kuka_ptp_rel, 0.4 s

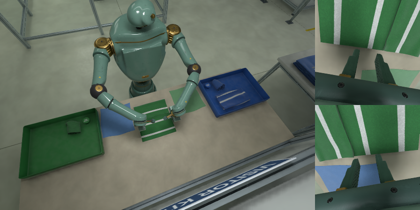R joints 91 22 -109 70 128 -91 -16, 519 -152 82, -20 1 -98, 98 -2 -20, 33. L joints 86 13 -99 60 125 -99 -15, 532 93 83, -20 0 -98, -98 3 20, 33. Torso joints 346. Base. Camera 879 -190 1094, -42 19 -89, 33 94 4

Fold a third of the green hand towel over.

R: PTP_REL {A1 2.94, A2 1.09, A3 1.63, A4 0.90, A5 -4.58, A6 2.16, A7 0.38}
R: GRIP(35.9)
L: PTP_REL {A1 3.23, A2 1.01, A3 0.88, A4 3.05, A5 -4.51, A6 2.16, A7 1.56}
L: GRIP(36.0)
